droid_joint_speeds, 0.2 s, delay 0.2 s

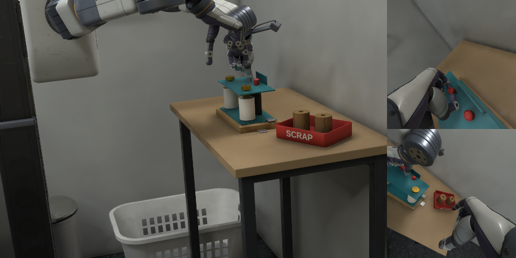R joints 114 64 -107 136 -115 75 -103, 452 -210 246, -1 -1 -100, 100 1 -1, 58, tips 14 -3 125, 15 96 126, 7 44 74, -10 40 66, -22 39 59. L joints 89 6 -103 74 69 -107 143, 590 58 123, 2 0 -100, -25 -97 -1, 4, tips 19 -33 106, 18 -59 108, 7 -45 62, -10 -43 56, -22 -42 51. Torso joints 698. Base. Camera -4 -1795 540, 21 94 -28, 97 -24 -8

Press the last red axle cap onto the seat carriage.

[0.00, 0.00, 0.00, 0.00, 0.00, 0.00, 0.00, 0.39, 0.000, 0.000, 0.000, 0.000, 0.000, 0.000, 0.000, 0.000, 0.000, 0.000, 0.000, 0.000, 0.000, 0.000, 0.000, 0.00, 0.00, 0.00, 0.00, 0.00, 0.00, 0.00, 1.00, -0.009, 0.000, 0.000, 0.000, 0.000, 0.000, 0.000, 0.000, 0.000, 0.000, 0.000, 0.000, 0.000, 0.000, 0.000, 0.000, 0.000, 0.000, 0.00]
